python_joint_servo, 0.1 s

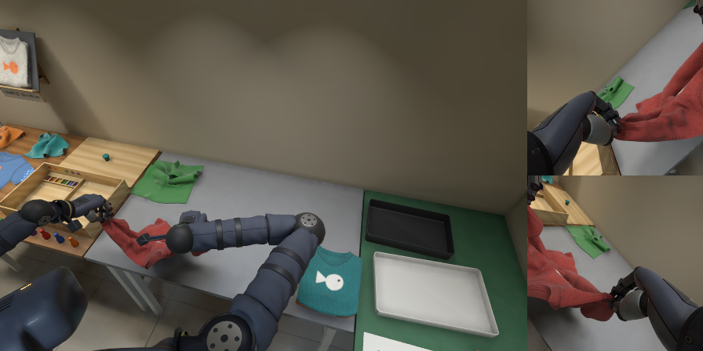R joints 81 50 -83 135 41 -96 90, 475 -168 207, 13 -2 -99, 97 -18 14, 0, tips 16 43 123, 21 57 126, 4 53 125, -13 48 122, -28 50 109. L joints 84 43 -83 96 76 -49 14, 614 99 207, 11 -9 -99, -73 67 -14, 0, tips 16 -44 122, 21 -57 126, 4 -53 124, -13 -49 121, -28 -51 109. Torso joints 675. Base. Camera -97 -257 1020, 67 -17 -72, -27 -96 -2
right.servo_j([1.417, 0.876, -1.443, 2.358, 0.723, -1.682, 1.576])
right.gripper.move(0.000)
right.move_thumb(0.016, 0.043, 0.123)
right.move_index(0.021, 0.057, 0.126)
right.move_middle(0.004, 0.053, 0.125)
right.move_ring(-0.013, 0.048, 0.122)
right.move_little(-0.028, 0.050, 0.109)
left.servo_j([1.463, 0.743, -1.450, 1.675, 1.320, -0.856, 0.247])
left.gripper.move(0.000)
left.move_thumb(0.016, -0.044, 0.122)
left.move_index(0.021, -0.057, 0.126)
left.move_middle(0.004, -0.053, 0.124)
left.move_ring(-0.013, -0.049, 0.121)
left.move_little(-0.028, -0.051, 0.109)
torso.move(0.675)
base.move(0.000, 0.000, 0.000)

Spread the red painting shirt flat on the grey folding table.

right.servo_j([1.415, 0.894, -1.441, 2.364, 0.723, -1.672, 1.569])
right.move_thumb(0.017, 0.058, 0.116)
right.move_index(0.020, 0.042, 0.120)
right.move_middle(0.004, 0.049, 0.122)
right.move_little(-0.027, 0.050, 0.109)
left.servo_j([1.464, 0.735, -1.451, 1.674, 1.315, -0.857, 0.254])
left.gripper.move(0.001)
left.move_thumb(0.017, -0.057, 0.116)
left.move_index(0.020, -0.044, 0.121)
left.move_middle(0.004, -0.049, 0.122)
